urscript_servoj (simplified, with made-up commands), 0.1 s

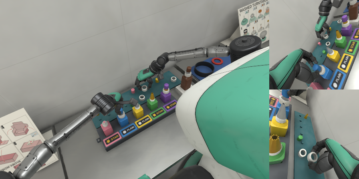R joints 89 36 -107 73 110 -35 -30, 594 -118 78, 0 -1 -100, 57 82 0, 28, tips 15 26 124, 24 69 125, 6 68 125, -10 40 64, -21 40 57. L joints 95 53 -103 117 58 -49 47, 480 89 161, 1 -2 -100, -86 50 -2, 19, tips 15 -30 123, 24 -65 125, 6 -63 124, -10 -43 56, -22 -42 51. Torso joints 285. Base. Camera 45 194 776, 61 -27 -74, -50 -86 -10
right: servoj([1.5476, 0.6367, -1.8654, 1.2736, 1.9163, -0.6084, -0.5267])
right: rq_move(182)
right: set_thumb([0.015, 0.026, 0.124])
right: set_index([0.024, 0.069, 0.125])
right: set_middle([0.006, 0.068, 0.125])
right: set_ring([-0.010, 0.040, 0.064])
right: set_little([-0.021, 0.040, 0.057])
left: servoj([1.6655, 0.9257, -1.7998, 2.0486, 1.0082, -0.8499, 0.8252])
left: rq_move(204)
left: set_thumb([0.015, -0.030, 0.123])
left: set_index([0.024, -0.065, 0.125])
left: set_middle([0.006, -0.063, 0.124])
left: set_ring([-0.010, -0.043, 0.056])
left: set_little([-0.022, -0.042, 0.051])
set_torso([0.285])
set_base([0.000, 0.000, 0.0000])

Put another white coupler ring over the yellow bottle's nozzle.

right: servoj([1.5255, 0.5882, -1.7275, 1.1961, 2.1018, -0.9029, -1.0050])
right: rq_move(220)
right: set_thumb([0.016, 0.041, 0.120])
right: set_index([0.022, 0.060, 0.123])
right: set_middle([0.006, 0.059, 0.122])
right: set_ring([-0.010, 0.040, 0.061])
right: set_little([-0.020, 0.040, 0.056])
left: servoj([1.6882, 0.9324, -1.7910, 2.0001, 1.1014, -0.8268, 0.7132])
left: rq_move(186)
left: set_thumb([0.015, -0.026, 0.123])
left: set_index([0.024, -0.068, 0.125])
left: set_middle([0.006, -0.067, 0.124])
left: set_ring([-0.010, -0.044, 0.056])
left: set_little([-0.021, -0.041, 0.052])
